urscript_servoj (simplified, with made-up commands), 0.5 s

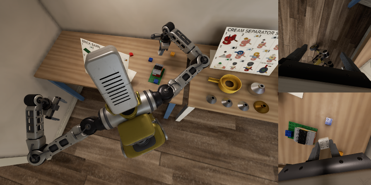R joints 91 75 -74 98 -80 101 -49, 416 -381 134, 6 16 -99, 96 -28 1, 31. L joints 111 101 -83 123 -78 116 -99, 256 430 152, 0 0 -100, 83 -55 0, 110. Torso joints 250. Base. Camera -168 -44 907, 40 -6 -92, -37 -92 -10
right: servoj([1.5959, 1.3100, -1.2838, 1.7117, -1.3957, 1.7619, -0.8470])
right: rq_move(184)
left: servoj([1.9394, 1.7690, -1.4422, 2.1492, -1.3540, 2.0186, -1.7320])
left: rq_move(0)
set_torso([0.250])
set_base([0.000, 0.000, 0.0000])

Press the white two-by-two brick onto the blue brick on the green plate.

right: servoj([1.5551, 1.4356, -1.2283, 2.1493, -1.2318, 1.7716, -1.0973])
right: rq_move(252)
set_base([0.000, 0.000, -0.0004])
